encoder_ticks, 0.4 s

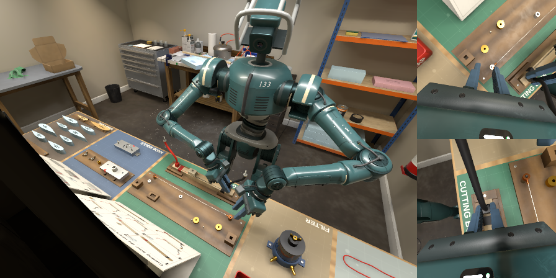R joints 47 29 -77 109 -117 57 -18, 353 49 53, 1 60 -80, 100 0 1, 17. L joints 65 51 -81 109 -109 58 3, 470 138 103, 26 -38 -89, -82 -57 1, 27. Torso joints 490. Base. Camera 857 238 740, -68 -40 -62, -52 86 1
2581,2376,1174,3287,712,2696,1839,17,2784,2633,1131,3292,806,2704,2080,27,490,0,0,2048

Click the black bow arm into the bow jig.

2571,2369,1165,3260,708,2685,1823,0,2784,2632,1131,3287,811,2704,2075,27,489,0,0,2048
